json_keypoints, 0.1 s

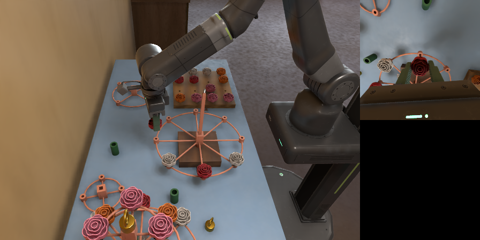R 616 50 149, -1 0 -100, 22 -98 0, 39. Base. Camera 571 662 727, -4 -73 -68, -100 4 2
{"arm": {"points": [616.7, 50.4, 269.1, 609.6, 79.0, 149.2, 622.5, 21.9, 149.1]}, "base": [0.0, 0.0, 0.000]}

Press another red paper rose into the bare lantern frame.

{"arm": {"points": [616.3, 49.7, 269.2, 609.4, 78.3, 149.3, 622.2, 21.4, 149.2]}, "base": [0.0, -0.2, 0.000]}
